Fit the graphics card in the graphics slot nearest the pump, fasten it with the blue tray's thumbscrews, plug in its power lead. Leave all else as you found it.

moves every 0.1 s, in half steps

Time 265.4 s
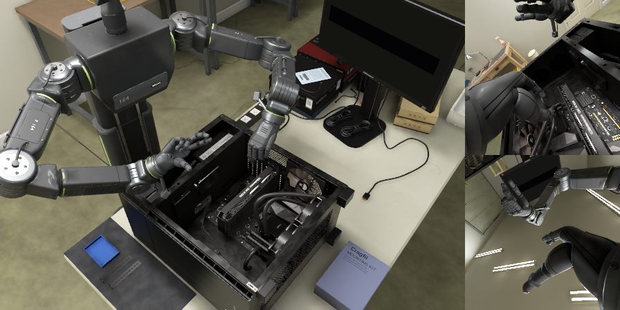C547 R471684423572450452545482587081t512490603i520589604m505590605r492534556l482533550e364675404 L510711445497600502559500581016t513481605i513441606m505463562r492466555l482467550e529683534

B516446468
B514454472
B511464478
B507476485
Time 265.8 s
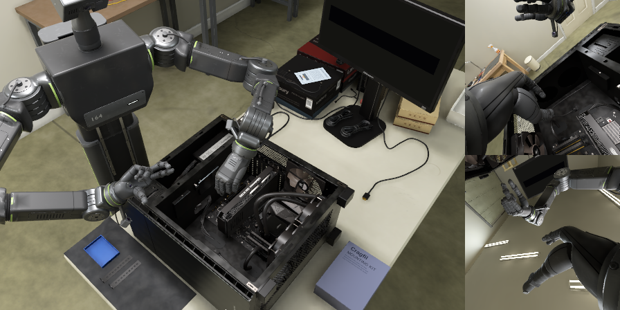C547 R449684400568450446552482583081t512490603i520589604m505590605r492534556l482533550e341675391 L490711419497600503565500576016t513481605i513441606m505463562r492466555l482467550e517683506

B503488493
hold
hold
hold
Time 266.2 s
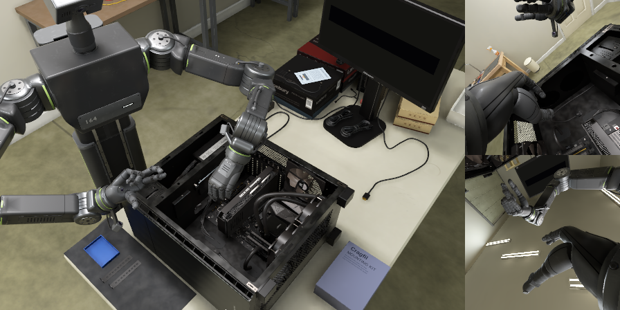C547 R447683399567450446553482583081t512490603i520589604m505590605r492534556l482533550e338675389 L488711416497600502566500575016t513481605i513441606m505463562r492466555l482467550e515683503

hold
R495500497500500500500
hold
hold
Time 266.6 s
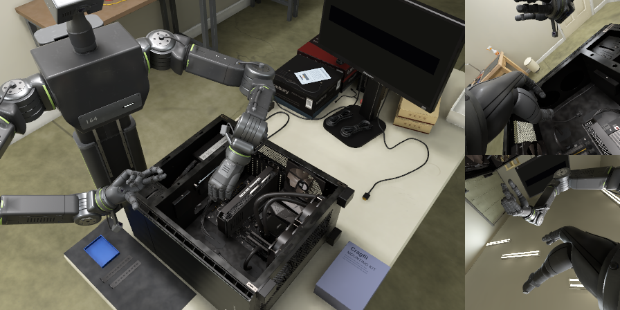C547 R447684398567450446553482583081t512490603i520589604m505590605r492534556l482533550e338675389 L488711416497600503566500575016t513481605i513441606m505463562r492466555l482467550e515683502

hold
hold
hold
hold
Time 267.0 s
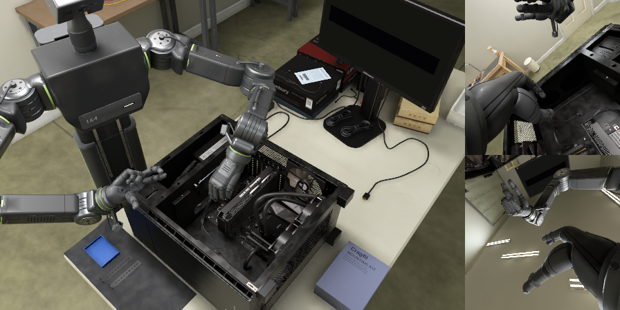C547 R447684398567450446553482583081t512490603i520589604m505590605r492534556l482533550e338675389 L488711416497600503566500575016t513481605i513441606m505463562r492466555l482467550e515683502

Rt500506501i500496501m500495500 L496512497502500502500e499496494
Rt500511501i500490501m500489500 L493526495505502505500e497496485
Rt500512501i500487500m500487500 L490554488510502512500e491510476
Ri500489500m500487500 L485578483515502517500e483526464
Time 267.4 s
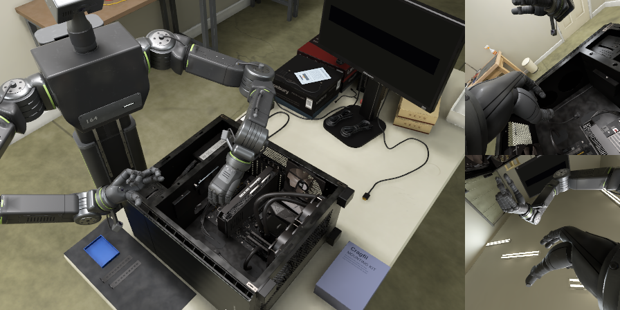C547 R447684398567450446553482583064t512500604i519576605m505577605r492534556l482533550e338675389 L487717415493600506567500574016t513481605i513441606m505463562r492466555l482467550e515683501

Rt500506501i501489500m500488501 L482600480518502520500
Ri501488500m500488500 L478614479518502520500
Rt500503498i500489500m500488500 L479622482517500518500
Rt500507499i500495500m500495500 L482626486513500515500
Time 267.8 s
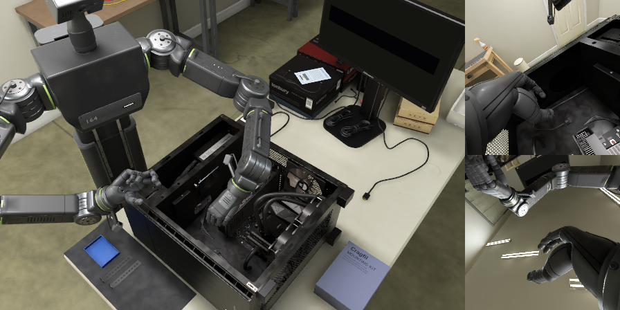C547 R447684398567450446553482583043t513507605i520563606m505562605r492534556l482533550e338675389 L483735411481597517568500574016t513481605i513441606m505463562r492466555l482467550e510691494

Rt500510500i500496500m500496500 L489628492
Rt500511500 L495626495503500505500
Rt500506499i499494499m500494499r500500499l500500499 L496622501e467548481
Rt500501500i500499500m500499500r499500500l500499500 L497612505
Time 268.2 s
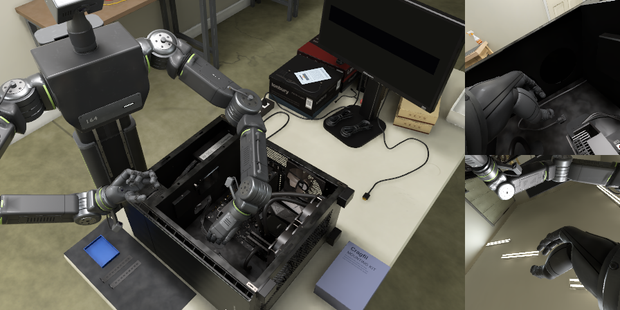C547 R447684398567450446553482583028t513517604i520558605m505558605r492534555l482533550e338675389 L482756410478595520568501574016t513481605i513441606m505463562r492466555l482467550e504700490

Rt500501500i500499500m500499500 L496588507500500498500
Rt501511498i500496499m500496499r500500499l500500499 L496562507
Rt500502500i500501500m500501500r501500500l501500500 L499534506
hold
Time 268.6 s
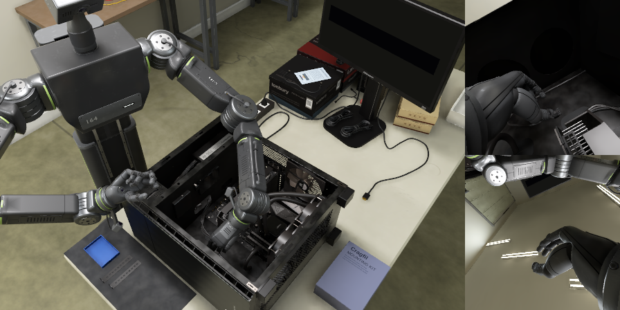C547 R447684398567450446553482583023t513522604i520557605m505557605r492534555l482533550e338675389 L482766411478596520568500574016t513481605i513441606m505463562r492466555l482467550e501705489

Rr500500501l500500501
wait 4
R499498504
hold
hold
L500498502
hold
hold
L500506502
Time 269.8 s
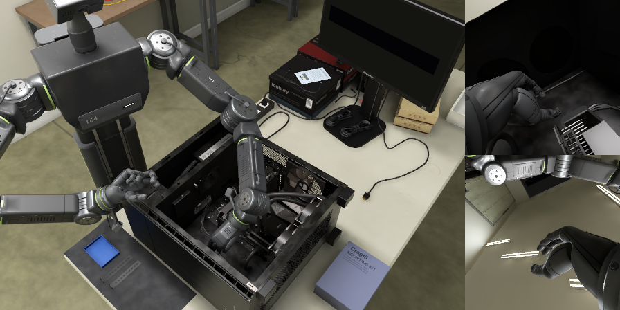C547 R447684398567450446553482583028t513519604i520559605m505559605r492534556l482533550e338675389 L482766411478596520568500574016t513481605i513441606m505463562r492466555l482467550e501705489

L498518502
L498536502
L498552502
L497558504
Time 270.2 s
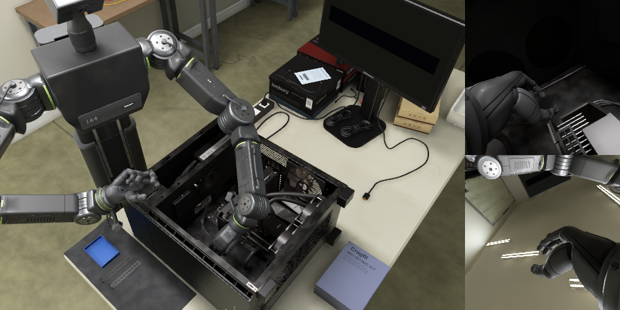C547 R447684398567450446553482583028t513519604i520559605m505559605r492534556l482533550e338675389 L482772411478596520568500574016t513481605i513441606m505463562r492466555l482467550e499707487

L497556504
L497544504
L500534502
L498522502
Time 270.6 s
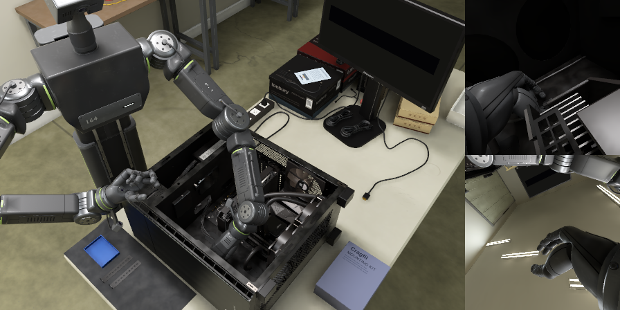C547 R447684398567450446553482583028t513519604i520559605m505559605r492534556l482533550e338675389 L482780411478596520568500574016t513481605i513441606m505463562r492466555l482467550e494710485

L500512502
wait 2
L500500502
L500500502500498500500
hold
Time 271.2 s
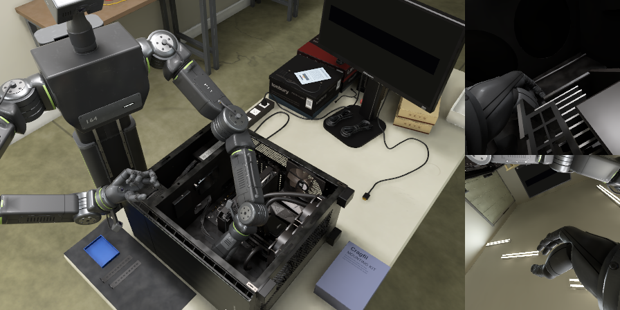C547 R447684398567450446553482583028t513519604i520559605m505559605r492534556l482533550e338675389 L482781411478596520567500574016t513481605i513441606m505463562r492466555l482467550e493711484

hold
hold
Lt500494500i500506500
hold
Lt500493500i500507500
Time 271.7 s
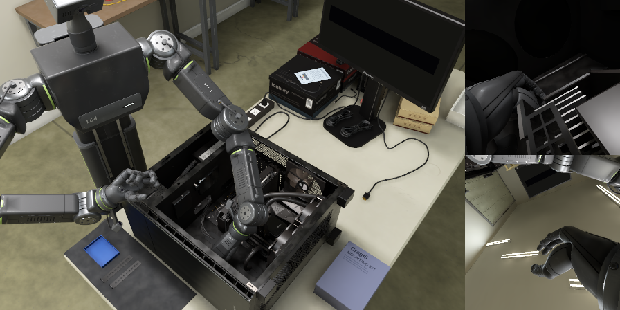C547 R447684398567450446553482583028t513519604i520559605m505559605r492534556l482533550e338675389 L482781411478596520567500574010t513476605i513445606m505463562r492466555l482467550e494711484

Lt499494500i500507500
Lt499495500i500507500
Lt500493498i501509497
Lt502481492i504520491m500500498r500500498l501500499
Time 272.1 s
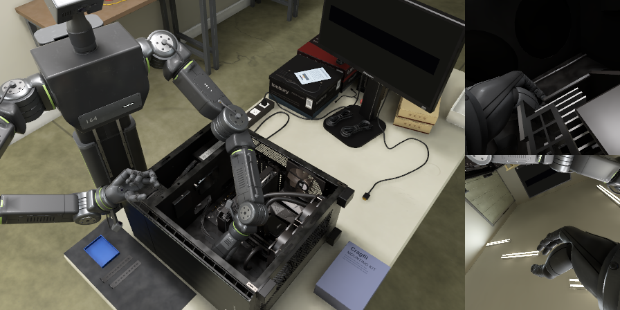C547 R447684398567450446553482583028t513519604i520559605m505559605r492534556l482533550e338675389 L482781411478596520567500574006t513475605i513449606m505463562r492466555l482467550e494711484

Lt503470486i506529484m500500497l501500498
Lt504467484i505530483r500500498
Lm500500497r500500498l500500498
Lr500500498l500500498
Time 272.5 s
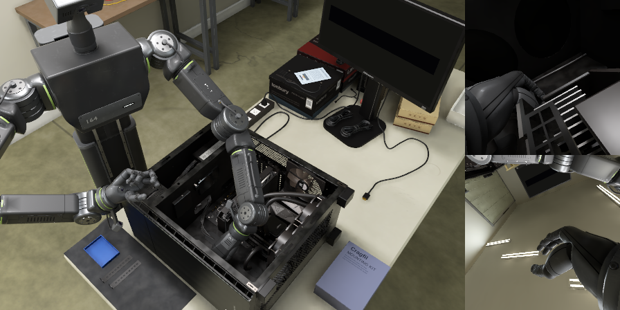C547 R447684398567450446553482583028t513519604i520559605m505559605r492534556l482533550e338675389 L482781411478596520567500574005t513474604i514450605m505463558r492466552l482467547e494711484

Lm500500497r500500498
Lr500500498l501499498
hold
L498498502m500500498r500500498l500500498
L497490504t503471487i505527486m500500498r500500498l500500498
L497478504t502479492i503519492m500500498r500499498
